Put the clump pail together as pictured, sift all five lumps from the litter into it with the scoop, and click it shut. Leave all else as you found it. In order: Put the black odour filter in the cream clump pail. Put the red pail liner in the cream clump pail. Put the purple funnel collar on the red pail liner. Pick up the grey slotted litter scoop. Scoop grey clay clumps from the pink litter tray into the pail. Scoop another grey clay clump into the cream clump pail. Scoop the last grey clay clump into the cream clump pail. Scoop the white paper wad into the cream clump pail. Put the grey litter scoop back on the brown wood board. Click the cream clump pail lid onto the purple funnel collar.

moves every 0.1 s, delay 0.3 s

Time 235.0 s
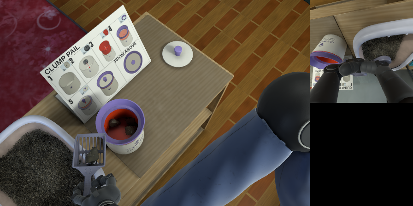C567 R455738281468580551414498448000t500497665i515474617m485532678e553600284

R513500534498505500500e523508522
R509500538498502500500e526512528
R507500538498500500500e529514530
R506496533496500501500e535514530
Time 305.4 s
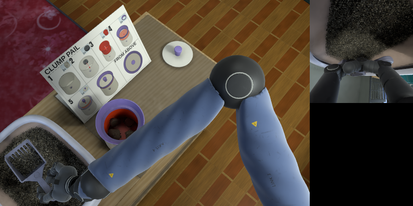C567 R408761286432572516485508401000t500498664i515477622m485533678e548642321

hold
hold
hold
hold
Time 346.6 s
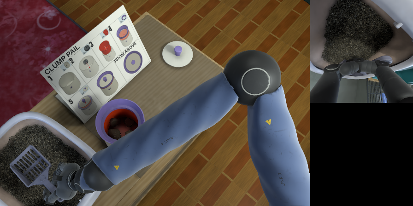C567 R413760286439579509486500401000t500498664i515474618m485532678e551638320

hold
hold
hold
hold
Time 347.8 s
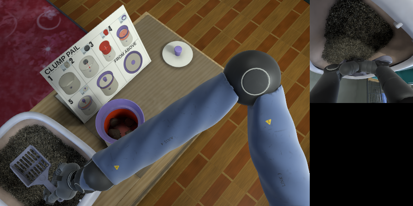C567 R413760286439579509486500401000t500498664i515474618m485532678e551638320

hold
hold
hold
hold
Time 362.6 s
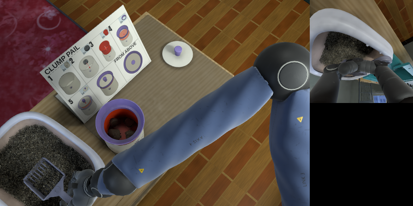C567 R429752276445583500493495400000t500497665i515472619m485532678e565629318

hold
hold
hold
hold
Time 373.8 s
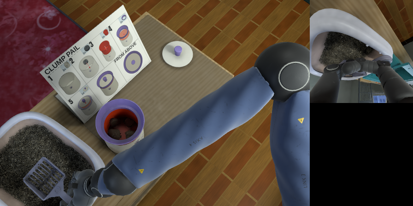C567 R429752276444583499494495400000t500498664i515476620m485532678e565628317

hold
Ri500500499
Ri500502501
hold
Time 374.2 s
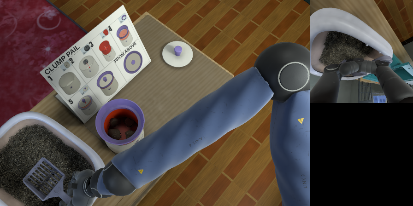C567 R429752275444583499494495400000t500498664i515472618m485532678e564628317

hold
hold
hold
hold
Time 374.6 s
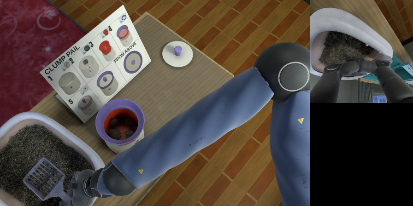C567 R429752275444583499494495400000t500498664i515474619m485532678e564628317

hold
hold
hold
hold
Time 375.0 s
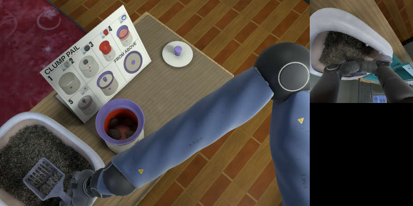C567 R429752275444583499494495400000t500498664i515474619m485532678e564628317

hold
hold
hold
hold
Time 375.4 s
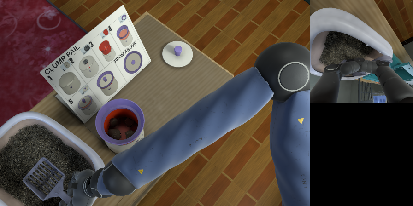C567 R429752275444583499494495400000t500498664i515474619m485532678e564628317

hold
hold
hold
hold
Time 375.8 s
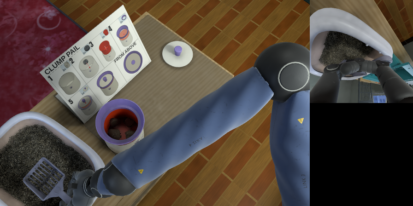C567 R429752275444583499494495400000t500498664i515474619m485532678e564628317

hold
hold
hold
hold
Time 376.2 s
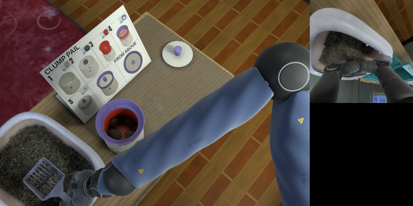C567 R429752275444583499494495400000t500498664i515474619m485532678e564628317

hold
hold
hold
hold
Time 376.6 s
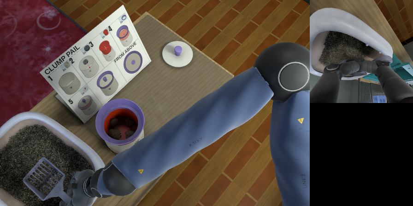C567 R429752275444583499494495400000t500498664i515474619m485532678e564628317

hold
hold
hold
hold
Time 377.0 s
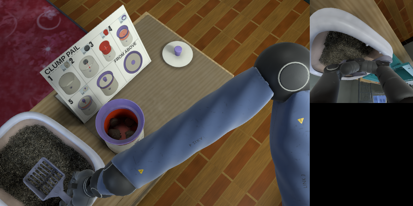C567 R429752275444583499494495400000t500498664i515474619m485532678e564628317

hold
hold
hold
hold
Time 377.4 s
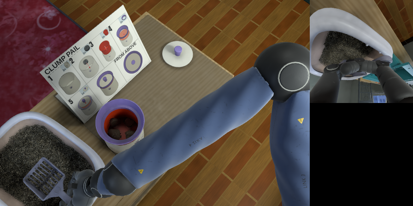C567 R429752275444583499494495400000t500498664i515474619m485532678e564628317

hold
hold
hold
hold
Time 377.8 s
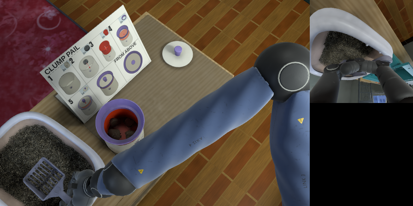C567 R429752275444583499494495400000t500498664i515474619m485532678e564628317

hold
hold
hold
hold
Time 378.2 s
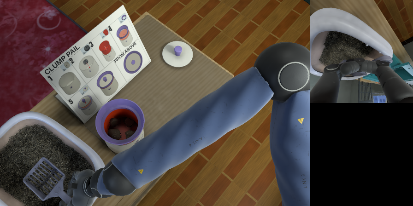C567 R429752275444583499494495400000t500498664i515474619m485532678e564628317

hold
R489494502496499494500
R479488506493498487500e480499492
R473486508491497484500e472498488
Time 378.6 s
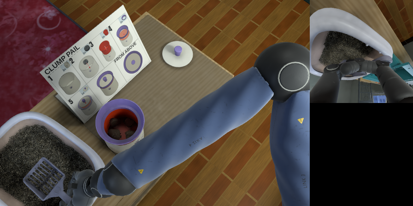C567 R429752275444583499494495400000t500498664i515474619m485532678e564628317

R473486507490497484500
R474485507490497484500
R474485508490497484500
R473486507491497484500
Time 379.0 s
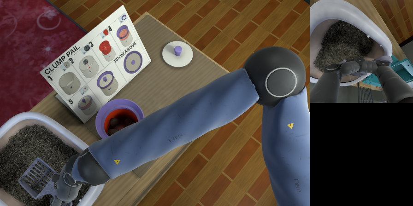C567 R420748278462592487495484401000t500498664i515474619m485532678e554627313

R474487507491496484500
R474488506491496484500
R474488507491497484500
R475488506491497485500
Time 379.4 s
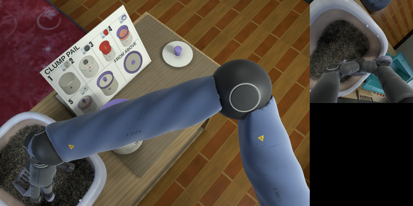C567 R411743282482595473495472404000t500498664i515474619m485532678e541629308

R476490506492497486500
R479496505493498488500
R482504504495498491500
R489516503
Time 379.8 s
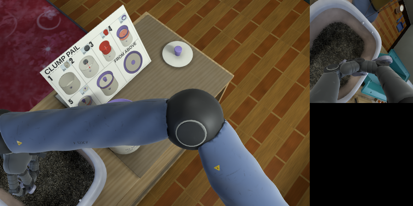C567 R401738285504591459492460409000t500498664i515474619m485532678e518633294

R496528501501499500500
R501533501503500504500
R503531501504500507500
R503527501504501508500
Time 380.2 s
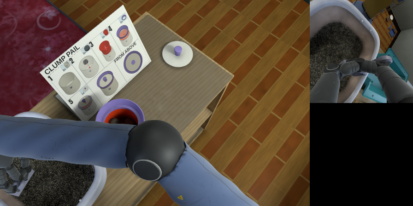C567 R394741287514587454489455411000t500498664i515474619m485532678e500641282

R503524499505501509500
R503524499505500510500
R503523500505500510500e520506525
R503523501506500512500e522506526
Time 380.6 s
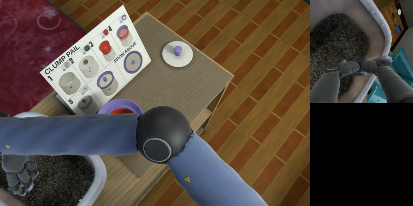C567 R395755287507591458493458409000t500498664i515474619m485532678e504645291

R503523502507501514500
R502521504508501515500
R500520506508501515500
R497518507507500514500
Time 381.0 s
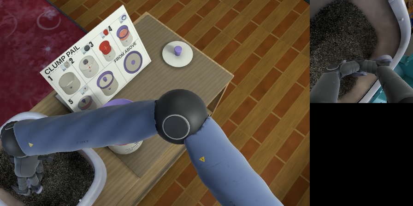C567 R396766288490594467500467406000t500498664i515474619m485532678e516647305

R495516509506500512500
R495511508507501513500
R497508504508501515500e520505516
R499507502509501517500i500501500e521505516
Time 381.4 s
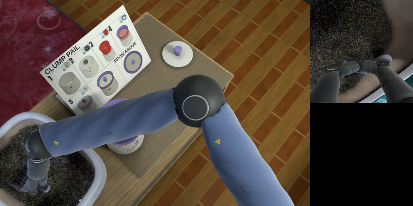C567 R395774292472593477506477403000t500498664i515474619m485533678e525650313

R498507501509501518500e519508516
R497508500509501518500i500503502
R498510500509502518500i500503504e517522521
R497509499509503518500i500503505e517533525
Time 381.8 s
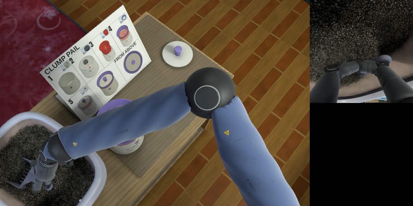C567 R394778294455588486509489401000t500498665i515474618m485533678e531651317

R495504500509503518500i500503505e513532521
R496496499508503515500
R500489499506504510500
R505480498503504505500
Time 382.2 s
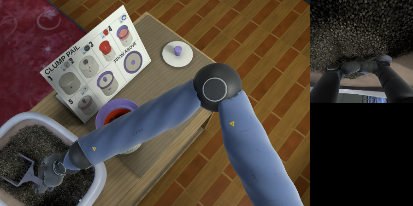C567 R391782294433574499507505400000t500498665i515476620m485533678e539661326

R511474498500504502500
R517472497499504500500e515482499
R520473495499503498500e515478497
R522474491499503497500e515478496
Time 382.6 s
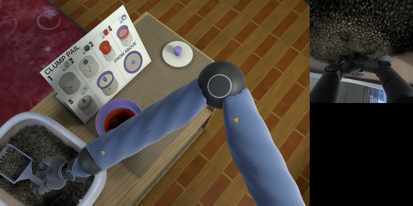C567 R392777295427568506501511401000t500498665i515477622m485533678e541661327

R525475488498502497500e517480497
R526476488498502497500e519480497
R526475488498502497500e520480497
R527478486498502497500e519482497
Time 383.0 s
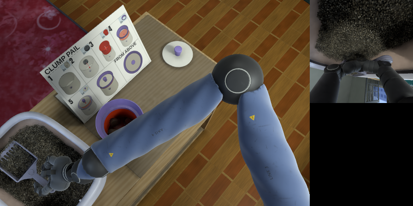C567 R403765292430571508496508400000t500498665i515477622m485533678e550649326

R528480484e519483497
R528484482499501498500
R528487479
R529490477499500498500i500497496e515489497
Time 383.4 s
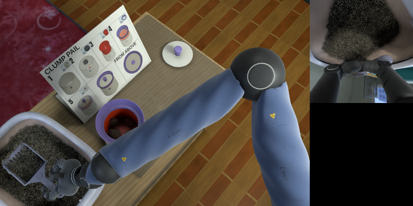C567 R414756287432573508494505400000t500498665i515477622m485533678e558640324

R529491478i500495493e515488496
R520494484i500495493
Ri500495493
Ri500497496
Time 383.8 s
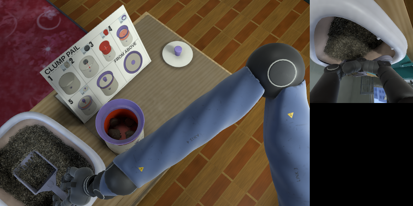C567 R424752279434575507493504400000t500498665i515476621m485533678e563636323

Ri500499499
hold
hold
hold
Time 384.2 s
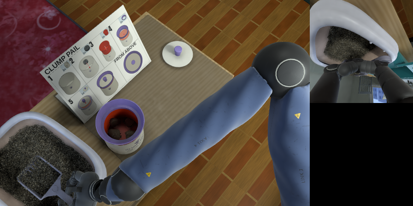C567 R428751277434575507493504400000t500497665i515472616m485532678e566633322

R493499489
R490499484
R506499506500500499500e511504506
R523498529e539508516
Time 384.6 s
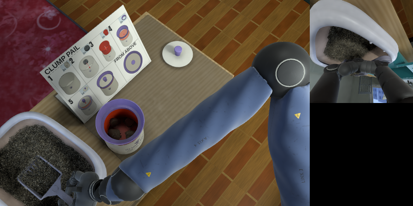C567 R428751276434575507493504400000t500497665i515472617m485532678e566633322

R509497507498500498500e511503505
R479499465497500496500e461494484
R481500472497500495500e471495489
R516501519497500495500e528506512
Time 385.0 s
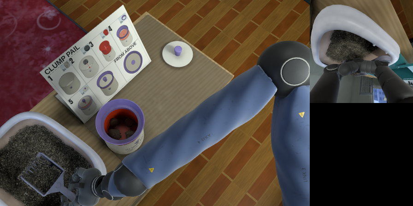C567 R432751281436576507493503400000t500497665i515472617m485532678e569634323

R530497534496500496500e544509520
R501497494496500497500e493502499
R473499461498499497500e455495482
R490501487e490500497
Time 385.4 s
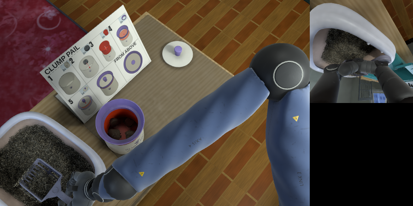C567 R431752279441581503493499400000t500497665i515472617m485532678e566632321

R524499532500500499500i500504505e542510519
R518497519i500506506e524507512
R482498471e466498487
R479500472i500505505e469497489
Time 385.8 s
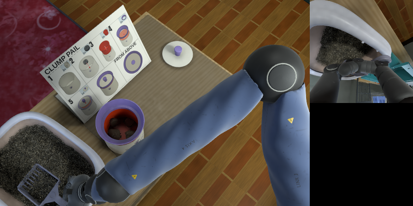C567 R428752275445583500494496400000t500497665i515473617m485532678e561631319

R512500518i500502501e526506512
Ri500499498e540509518
R499497493
R478499469
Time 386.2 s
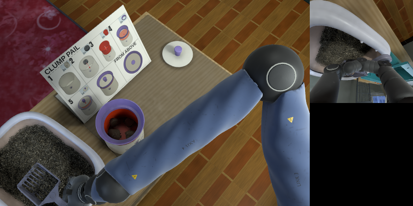C567 R427752273445584500494496400000t500498664i515478623m485532678e560632319

R488501485i500496497e486499495
R506499507i500494496
Ri500494496
R505498503i500495497
